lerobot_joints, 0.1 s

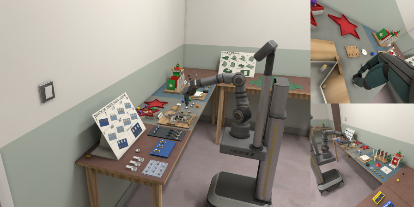R joints 34 5 39 104 -42 59 79, 485 -58 878, 0 0 -100, 55 -83 0, 4, tips 13 27 105, 14 50 106, 5 38 53. Torso joints 350. Base. Camera 28 1827 1640, 33 -87 -37, -93 -36 -1
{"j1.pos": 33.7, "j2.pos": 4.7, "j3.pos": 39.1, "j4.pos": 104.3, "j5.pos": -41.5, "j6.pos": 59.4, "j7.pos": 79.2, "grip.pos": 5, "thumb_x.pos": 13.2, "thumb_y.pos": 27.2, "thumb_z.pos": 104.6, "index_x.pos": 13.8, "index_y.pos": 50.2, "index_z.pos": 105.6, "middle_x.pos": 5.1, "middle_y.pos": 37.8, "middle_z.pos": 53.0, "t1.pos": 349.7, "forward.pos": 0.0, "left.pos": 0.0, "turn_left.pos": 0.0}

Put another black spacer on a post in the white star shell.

{"j1.pos": 27.7, "j2.pos": 17.3, "j3.pos": 44.2, "j4.pos": 92.4, "j5.pos": -50.9, "j6.pos": 71.0, "j7.pos": 89.4, "grip.pos": 0, "thumb_x.pos": 15.2, "thumb_y.pos": 40.3, "thumb_z.pos": 100.4, "index_x.pos": 15.4, "index_y.pos": 36.6, "index_z.pos": 100.4, "middle_x.pos": 5.1, "middle_y.pos": 37.8, "middle_z.pos": 52.9, "t1.pos": 349.7, "forward.pos": 0.0, "left.pos": 0.0, "turn_left.pos": 0.0}
